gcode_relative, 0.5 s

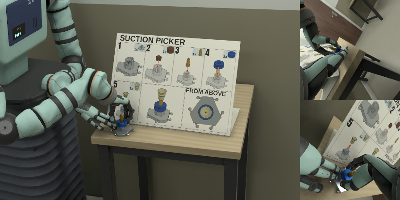R 403 -2 37, 1 0 -100, 45 89 0, 34, tips 12 16 105, 20 61 105, 5 63 106. L 304 6 -15, 10 24 -97, -99 -1 -11, 25, tips 47 -87 63, 23 -121 81, 4 -129 85. Base. Camera 1040 -1273 827, -34 82 -45, 93 36 -5

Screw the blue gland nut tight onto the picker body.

T1 G91 G1 X1.2 Y-0.9 Z0.5 A0.4 B0.2 C59.3 S37.2
T1 M100 (thumb) 0.6 2.7 0.0
T1 M100 (index) 0.0 1.7 0.0
T1 M100 (middle) 0.0 0.7 -0.2
T2 G91 G1 X0.3 Y-0.4 Z-0.1 A0.0 B0.0 C0.0 S10.3
T2 M100 (index) -0.9 -0.9 0.1
